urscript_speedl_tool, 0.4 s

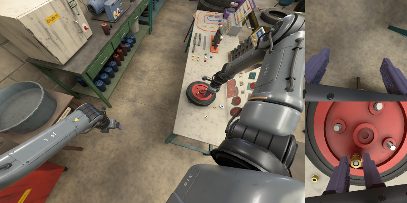R 452 721 456, 0 100 0, 52 0 85, 27. L -257 657 160, 3 100 3, 100 -3 2, 94. Base. Camera 818, 0 88 47, 100 0 0

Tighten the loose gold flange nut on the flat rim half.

speedl(in_tool([0.000, 0.000, 0.000, 0.00, -0.01, -1.87]), a=5) # right
rq_move(182) # right
speedl(in_tool([0.000, 0.000, 0.000, 0.00, 0.00, 0.00]), a=5) # left
rq_move(0) # left
set_base([0.000, 0.000, 0.000])
